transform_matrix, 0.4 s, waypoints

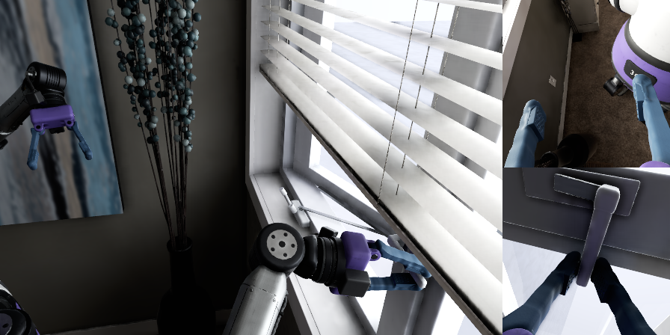R 434 -721 1174, 56 -81 -19, 3 -20 98, 13. L 356 28 1176, -39 -63 -67, -84 54 -2, 100. Camera -58 -756 1575, 74 49 -47, 56 -83 1
right matrix: 0.827 0.034 0.562 0.434 0.556 -0.202 -0.806 -0.721 0.087 0.979 -0.186 1.174; gripper: 0.013
left matrix: -0.377 -0.842 -0.386 0.356 -0.556 0.540 -0.632 0.028 0.740 -0.023 -0.672 1.176; gripper: 0.100

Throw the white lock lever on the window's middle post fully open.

right matrix: 0.829 0.109 0.548 0.435 0.557 -0.089 -0.826 -0.718 -0.042 0.990 -0.135 1.196; gripper: 0.008
left matrix: -0.378 -0.842 -0.386 0.356 -0.555 0.539 -0.633 0.030 0.741 -0.025 -0.671 1.176
